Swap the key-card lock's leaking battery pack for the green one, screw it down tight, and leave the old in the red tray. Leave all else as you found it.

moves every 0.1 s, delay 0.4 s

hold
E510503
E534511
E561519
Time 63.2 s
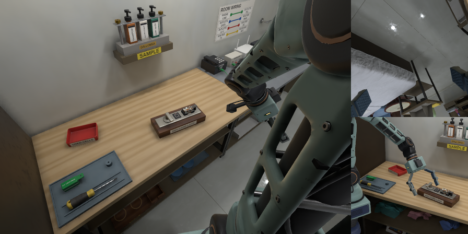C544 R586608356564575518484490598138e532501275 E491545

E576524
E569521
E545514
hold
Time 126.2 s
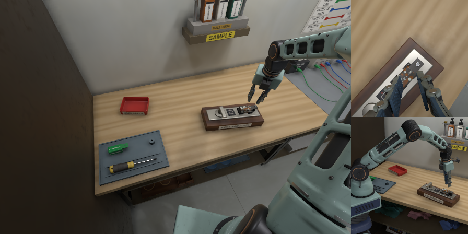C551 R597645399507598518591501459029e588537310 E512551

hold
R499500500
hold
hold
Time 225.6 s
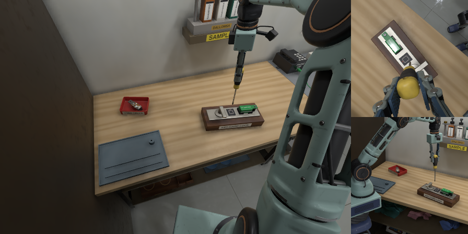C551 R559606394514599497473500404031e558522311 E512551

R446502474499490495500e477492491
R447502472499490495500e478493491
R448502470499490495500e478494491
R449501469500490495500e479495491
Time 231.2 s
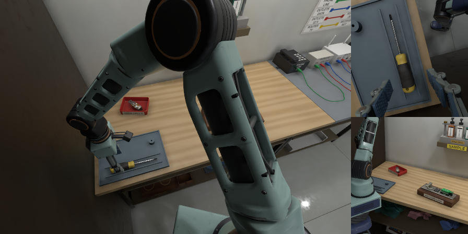C551 R447649322504600502531501405074e508522305 E512551

R502494499500500500500
hold
hold
R499501500
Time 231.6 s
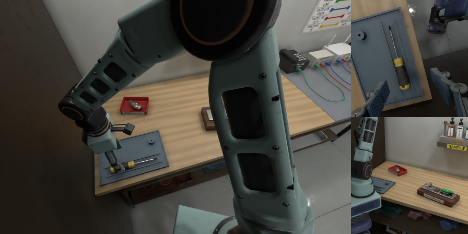C551 R450639319505600502531500405080e513516300 E512551

hold
hold
hold
hold
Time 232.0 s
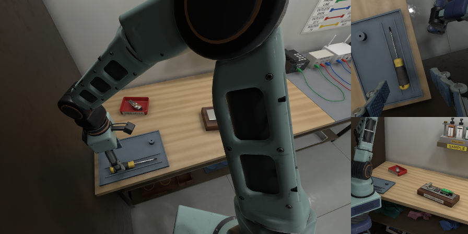C551 R451638319505600502531500405080e514515299 E512551

hold
hold
hold
hold
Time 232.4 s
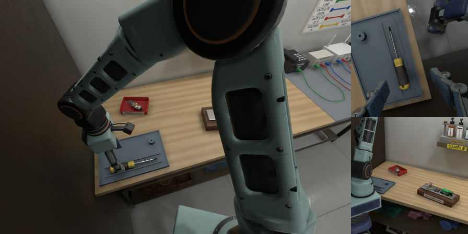C551 R451638319505600502531500405080e514515299 E512551

hold
hold
hold
hold
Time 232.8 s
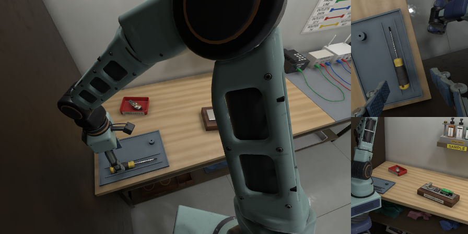C551 R451638319505600502531500405080e514515299 E512551

done
